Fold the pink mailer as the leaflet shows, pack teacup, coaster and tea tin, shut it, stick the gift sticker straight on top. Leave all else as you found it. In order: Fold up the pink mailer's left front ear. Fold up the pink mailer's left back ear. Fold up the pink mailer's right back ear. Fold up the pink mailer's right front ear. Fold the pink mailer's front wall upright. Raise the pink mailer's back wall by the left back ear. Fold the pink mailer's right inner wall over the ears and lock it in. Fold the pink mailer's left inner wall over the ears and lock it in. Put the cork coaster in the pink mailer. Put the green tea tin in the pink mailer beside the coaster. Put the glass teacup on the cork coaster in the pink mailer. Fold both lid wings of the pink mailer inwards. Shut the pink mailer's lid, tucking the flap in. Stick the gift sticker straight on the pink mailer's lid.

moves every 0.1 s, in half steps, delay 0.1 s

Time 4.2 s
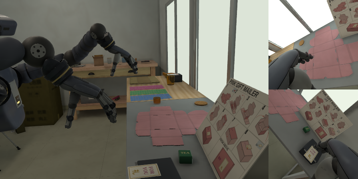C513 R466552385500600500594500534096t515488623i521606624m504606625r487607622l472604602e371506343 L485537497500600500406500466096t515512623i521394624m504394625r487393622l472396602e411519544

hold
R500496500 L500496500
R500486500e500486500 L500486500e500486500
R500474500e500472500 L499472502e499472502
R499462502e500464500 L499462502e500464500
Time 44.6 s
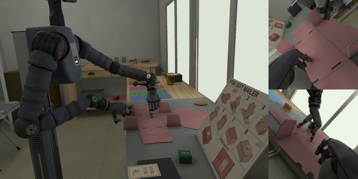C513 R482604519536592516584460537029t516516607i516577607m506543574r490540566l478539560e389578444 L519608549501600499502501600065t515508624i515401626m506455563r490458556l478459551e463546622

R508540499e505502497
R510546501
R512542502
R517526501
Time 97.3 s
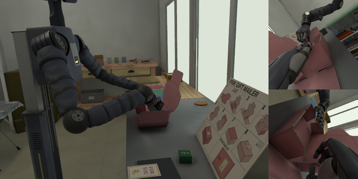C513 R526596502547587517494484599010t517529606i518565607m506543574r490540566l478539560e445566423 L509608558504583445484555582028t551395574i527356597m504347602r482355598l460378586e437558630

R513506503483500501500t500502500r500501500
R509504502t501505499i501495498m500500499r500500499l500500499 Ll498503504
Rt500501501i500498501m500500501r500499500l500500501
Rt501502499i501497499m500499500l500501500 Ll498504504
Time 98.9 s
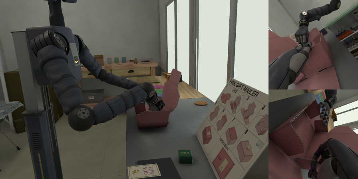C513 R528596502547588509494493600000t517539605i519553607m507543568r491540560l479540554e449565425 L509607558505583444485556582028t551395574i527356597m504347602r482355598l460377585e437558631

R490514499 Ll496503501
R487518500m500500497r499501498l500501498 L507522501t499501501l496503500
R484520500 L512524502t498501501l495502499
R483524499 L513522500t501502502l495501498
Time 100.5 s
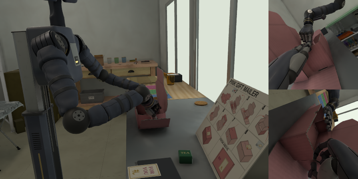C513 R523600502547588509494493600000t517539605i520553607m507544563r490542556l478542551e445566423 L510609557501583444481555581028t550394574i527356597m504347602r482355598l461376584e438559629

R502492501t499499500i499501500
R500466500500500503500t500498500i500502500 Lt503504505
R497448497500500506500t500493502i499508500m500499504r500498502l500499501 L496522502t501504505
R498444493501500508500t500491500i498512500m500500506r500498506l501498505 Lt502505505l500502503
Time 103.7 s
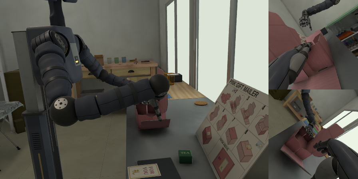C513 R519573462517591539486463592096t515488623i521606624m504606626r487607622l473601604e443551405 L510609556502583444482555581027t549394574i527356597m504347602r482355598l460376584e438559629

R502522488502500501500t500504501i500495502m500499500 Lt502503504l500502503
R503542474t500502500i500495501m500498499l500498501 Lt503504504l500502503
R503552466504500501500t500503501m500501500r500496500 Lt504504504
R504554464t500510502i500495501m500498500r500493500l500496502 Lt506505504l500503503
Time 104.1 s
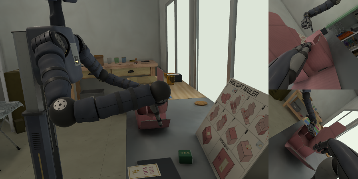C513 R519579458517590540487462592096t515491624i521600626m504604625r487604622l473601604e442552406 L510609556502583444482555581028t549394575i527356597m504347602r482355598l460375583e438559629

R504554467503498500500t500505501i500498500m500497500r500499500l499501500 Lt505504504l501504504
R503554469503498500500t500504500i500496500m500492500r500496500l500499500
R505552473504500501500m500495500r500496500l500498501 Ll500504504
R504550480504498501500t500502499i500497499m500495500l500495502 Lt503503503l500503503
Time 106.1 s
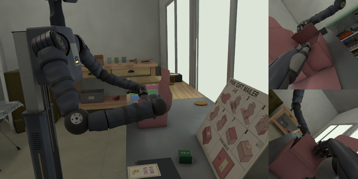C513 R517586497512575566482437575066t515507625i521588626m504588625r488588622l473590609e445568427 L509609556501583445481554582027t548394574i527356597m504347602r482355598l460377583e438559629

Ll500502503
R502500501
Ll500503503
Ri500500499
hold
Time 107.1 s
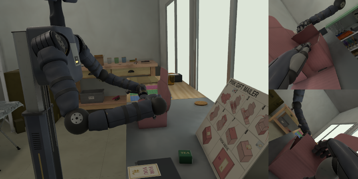C513 R517587499512576563482439577066t515507625i521588625m504587625r488586622l473588609e445568427 L509609556501583445482555582027t548394574i527356597m504347602r482355598l460378586e438559629

R502520538473504498500t501525497i500486499m500492499l500499500 L494516500
R499516526469506497500t500497500i500502500m500498500
R497514519467508499500t499490500r500499500 L494516500503502503500t503502502l500501502
R497516519467506499500m500501501r500498500l500498500
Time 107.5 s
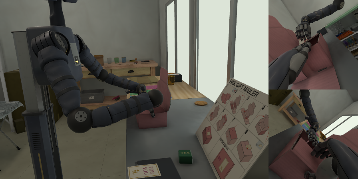C513 R517590505516588546484457589050t515516624i521580625m504582625r488585622l473586609e447567427 L509609556501583445481554582027t548394574i527356597m504347602r482355598l460378585e438559629

R498518512467506499500
R499518507469508497500t500502500i500499500r500497500l500497500
R500522503471506497500t501511500i500495500m500498500 L497516500
R500522500477504499500t501510500r500495500l500496500
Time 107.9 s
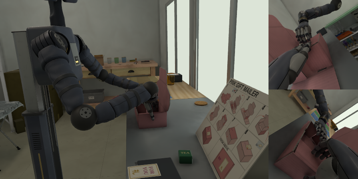C513 R516595507519596522488480597056t515511624i521583625m504583626r488582622l473583609e451565427 L509609557501583445482554582027t548394574i527356597m504347602r482355598l460377585e438558630

R501524498482504500500t501507499i500495500m500498499l500496500
R500526497484504500500t501505500i500495500m500497500r500495500l500495500
R501526496482504500500t501505500i500496500m500497500r500496500
R500526494474504499500t500505500i500497500m500497500r500496500l500497500
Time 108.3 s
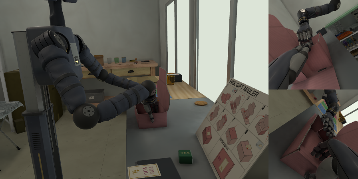C513 R516599506520598508491494599044t515520624i521577625m504579625r488576622l473578609e453564427 L509609557501584445482554582027t548394574i527356597m504347602r482355598l460377585e438558630

R501526493470506498500t500505500i500497500m500497500r500496500l500497500
R501520493474506499500t500504499i500496500m500497500r500496500l500496500
R503510497487502500500t500504499i500496500m500497500r500497500l500496500
Rt500495500i501500500r500503500l500502500
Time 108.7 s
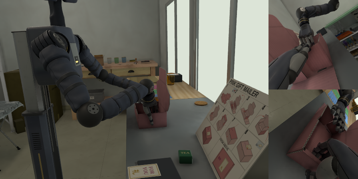C513 R516603504521597489495513599034t515525624i520573625m504576625r488571622l473574609e456563429 L509609557501583445482554582027t548394574i527356597m504347602r482355598l460377585e438558630

Ri501502501 Ll499503503
Rt500494501
L503502500500500500500l499502502
hold
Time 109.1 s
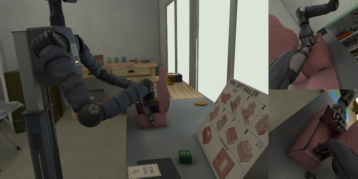C513 R516604504521597488495513599040t515520624i521575626m504574625r488575622l473576609e456563430 L509609557501583445482554582027t548394574i527356597m504347602r482355598l460378586e438558630

hold
R500500500 L500504500l499500500
Ri500499500
Ll500499499
L498506499t501501501
Ri499498499 L496514499503500503500l500499499
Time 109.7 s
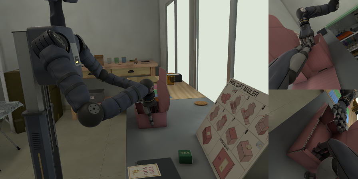C513 R516604504521597488495513599041t515519624i521575626m504574625r488575622l473576609e456563430 L509608557501583445482555582028t549395575i527356597m504347602r482355598l460378586e438558630

R498502499498500499500 L492518501505500504500t502501500
L494518500t502501501
hold
hold
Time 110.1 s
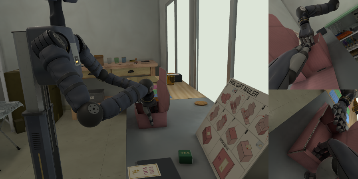C513 R516604504522597488495514599041t515519624i520575625m504574625r488575622l473576609e456563430 L509609557500584445481554582027t548394573i527356597m504347602r482355598l460376583e438558630

Rt500501500i501500500r500498500l500499500
R501500498497502500500t500503500i501499500m500499500r500495500l500495500 Ll500502503
R501500498494502500500t500508499i500497500m500498500 Ll500503503
R502502501494500500500t500507499l500497500 Ll501504504
R502502501494502500500t500506499i500496499m500497499r500498500l500498500 L494518500
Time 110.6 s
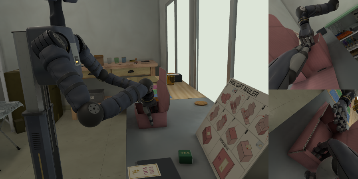C513 R516604504522597486496516599037t515522624i521575625m504574625r488571622l472572609e456563430 L509609557501584445482554582027t548394574i527356597m504347602r482355598l460375583e438558630

R501502498494502500500i500496500m500497500r500497500l500498500 Lt502502503l500502503
R501502498496500499500t500502500i500496500m500497500l500498500 Ll500501502
R503500497496500499500t500502500i500496500r500498499 Lt503503504l500503503
R503502497494500500500t500502500i500496500m500497500r500498499l500498500 Ll500503504
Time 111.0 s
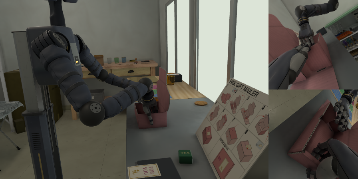C513 R516604504522596482497519598029t515528623i521572625m504572625r488569622l472570609e457563431 L508609557500584445481554582027t548393573i527356597m504347602r482355598l460376584e438558630

R503502497t500503499i500495499l500498500 Lt504504504
R502502494497502500500m500497499r500499500
Ll500502502
R504502493497502500500t500502500 Ll500503503
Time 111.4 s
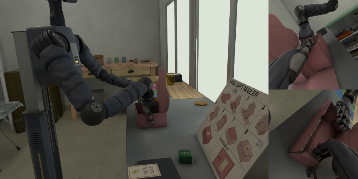C513 R516604504522595480497522598028t515529623i521572625m504571626r488568622l472568609e458563431 L508608557501584445482554582028t548394575i527356597m504347602r482355598l460376584e437558630

R502502491 Ll499502502
R502502491496500499500m500496499 Lt503502503l499503503
hold
Rt500501500 Ll500502502
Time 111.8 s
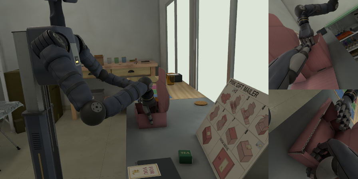C513 R516603503522595478497523597028t515530623i521573625m504572625r488569622l472568609e458563431 L508609557500584445481554582027t548394574i527356597m504347602r482355598l460377585e437558630

hold
Lt503503503
hold
Lt504504503
Lt506505503
hold
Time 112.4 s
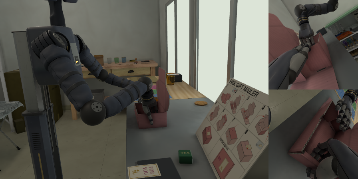C513 R516603503522595478497523597028t515530624i521573625m504572625r488569622l472568609e458563431 L508609557500584445481554582027t548394574i527356597m504347602r482355598l460378586e437558630

Lt505503504
Lt507504504
Lt504503504
hold
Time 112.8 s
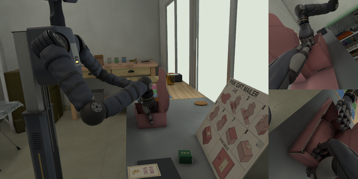C513 R516603503522595478497523597028t515530624i521573625m504572625r488569622l472568609e458563431 L508609557500584445481554582027t550394574i527356597m504347602r482355598l460378585e438558630

hold
hold
Ll499501501
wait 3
Ll500501502
hold
Ll500501502
Rr500498499 Ll499501501
hold
Ll500503503
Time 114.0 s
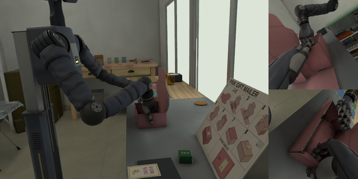C513 R516603503522595478497523597028t515530624i521573625m504572625r487568622l472568609e458563431 L508608557501584445481554582028t550395575i527356597m504347602r482355598l460375583e437558630

Rr500499500 Ll500503504
Lt504503502l499502503
Ll499503503
hold
Lt504502502
R504504493 Lt503502502l499502502
hold
Lt502502501l499502501
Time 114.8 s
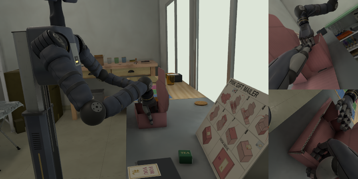C513 R516603503522595478497523597028t515530624i521573625m504572625r487569622l472568609e458563431 L509608557502584445482554582028t549395575i527356597m504347602r482355598l460377585e437558630

Lt502501501l499502501
Lt502501501l499502501
Lt501501501l499502500
Lt501501501l499501500
Ll499501499
Lt502501501l499500498
Ll500500498
Ll499499497
Ll499500497
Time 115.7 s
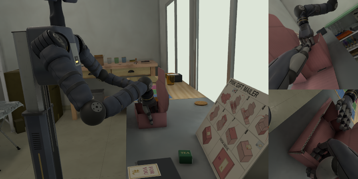C513 R516603503522595478497523597028t515530624i521573625m504572625r487569622l472568609e458563431 L508608557502584445482554582027t549394574i527356597m504347602r482355598l460375583e437558630

Ll499499497
Lt502502503l500499496
Ll500501500
R501500498500500500500 Ll501501502
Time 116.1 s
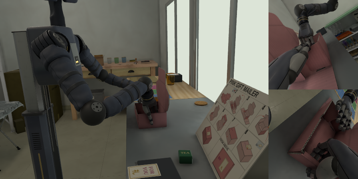C513 R516603503522595478497523597028t515530624i521572625m504572625r487569622l472568609e458563431 L508609557499584445481554582026t548393572i527356597m504347602r482355598l459374579e437559630

Ll501502504
Rt499502499 Lt502503505l501502504
Rt500504499i500494500m500496500l500499500
R500500500t500505498i500494499m500496499r500499500 Lt501504505
Rt500506499i500493499m500495499 Lt502504505l500501502
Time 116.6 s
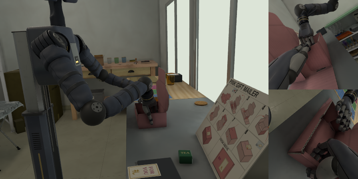C513 R515603503522595478497523597027t515530623i521572625m504571625r487568622l472567609e458563432 L508609557499584445481554582026t549393573i527356597m504347602r482355598l460376583e438559630

R501502498t500508498i500492499m500495499r500498500l500499500 Lt502504505l500502503
Rt500509498 Lt502503505l500502503
Rt500510497i500492498m500494498l500499500 Lt501503505l500503504
Rt500505499i500496499m500497499
Rt500499500i500501500m500501500r500501500l500501500
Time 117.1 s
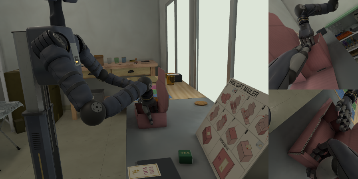C513 R515603504523595478497523597026t515530624i521570626m504570626r487567622l472566609e458563432 L508609557500584445481554582027t548394574i527356597m504347602r482355598l460376584e438558630

Rt500498500i500502500m500502500r500502500l500503500 Lt502503504
Rt500497500i500503500m500503500r500504500l500504500
Rt500497500i500503500m500503500r500504500l500504500 Lt502503503
hold
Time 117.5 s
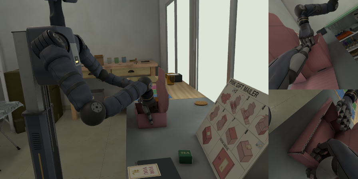C513 R515603503522595478497523597030t515528624i521573626m504572626r487569622l472569609e458563432 L508609557500584445481554582028t548394575i527356597m504347602r482355598l460377585e438558630

Rm500502500 Ll500501502
Rt500499501i500499500m500498500r500499500l501499500 Lt503502503
Rt500503501m500494500r500494500l501495500 Ll500503503
Ll500505505
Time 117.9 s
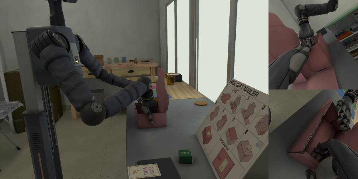C513 R515603503523595478497523597035t515525624i521575626m504574626r487572622l472571609e458563432 L508608557500584445481554582028t548395575i527356597m504347602r482355598l460376584e438558630

Rt500505500m500500499r500494500l500495500 Lt502502502l500506506
Rt500505500r500499500l500495500 Lt502502502l499502502
Rl500495500 Lt503502501
Rt501507498i500495499m500496500r500499499l500504500 Ll498501499
